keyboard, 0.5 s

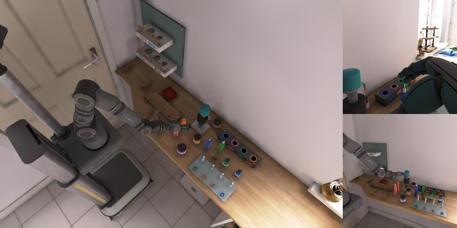R 66 978 533, 51 62 59, 84 -24 -48, 74, tips 13 -4 105, 17 83 106, 4 83 105. Base. Camera 1223, 1 86 52, 100 -1 0

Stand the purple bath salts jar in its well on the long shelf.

> a22 f101 s60 i11 e15 j2
